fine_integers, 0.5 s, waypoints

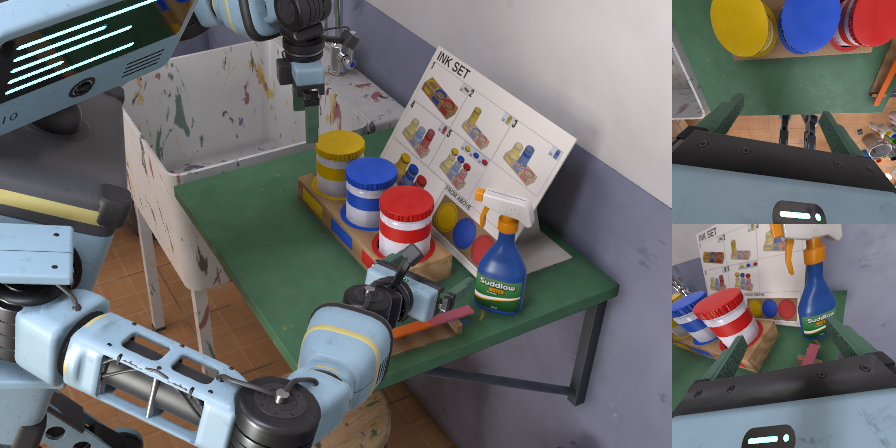R 641 -70 968, 72 65 -24, 67 -74 -2, 110. L 491 217 1108, 0 1 -100, 0 -100 -1, 105. Base. Camera 247 -1121 1854, 18 79 -58, 98 -22 0
64052,-6955,96803,-20315,-7675,-15775,11000,49128,21703,110789,-31342,-6,44,10525,0,0,0

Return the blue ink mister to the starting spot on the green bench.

72714,-9499,95365,-19870,-9588,-13992,11000,43421,26520,111143,-31348,-3,128,10525,-3,14,-1
